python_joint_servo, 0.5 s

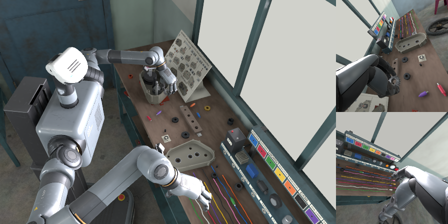R joints 51 101 -21 125 92 -79 46, 517 -299 450, 0 0 -100, 100 0 0, 96, tips 17 -13 122, 29 106 123, 6 107 125, -18 107 121. L joints -36 64 36 126 90 -66 -25, 399 441 189, 1 0 -100, -84 55 -1, 26, tips 16 -21 124, 25 -63 125, 6 -63 124, -14 -42 56. Torso joints 687. Base. Camera 451 -707 1303, -2 66 -75, 99 9 5
right.servo_j([0.898, 1.766, -0.373, 2.185, 1.600, -1.372, 0.811])
right.gripper.move(0.096)
right.move_thumb(0.017, -0.013, 0.122)
right.move_index(0.029, 0.106, 0.123)
right.move_middle(0.006, 0.107, 0.125)
right.move_ring(-0.018, 0.107, 0.121)
left.servo_j([-0.628, 1.115, 0.627, 2.205, 1.565, -1.151, -0.442])
left.gripper.move(0.026)
left.move_thumb(0.016, -0.021, 0.124)
left.move_index(0.025, -0.063, 0.125)
left.move_middle(0.006, -0.063, 0.124)
left.move_ring(-0.014, -0.042, 0.056)
torso.move(0.687)
base.move(0.000, 0.000, 0.000)

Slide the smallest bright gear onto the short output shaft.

right.servo_j([0.901, 1.763, -0.373, 2.184, 1.598, -1.377, 0.810])
left.servo_j([-0.691, 1.039, 0.844, 1.967, 1.719, -1.330, -0.739])
left.gripper.move(0.012)
left.move_thumb(0.020, -0.038, 0.121)
left.move_index(0.024, -0.054, 0.123)
left.move_middle(0.006, -0.059, 0.122)
left.move_ring(-0.013, -0.042, 0.056)
torso.move(0.686)
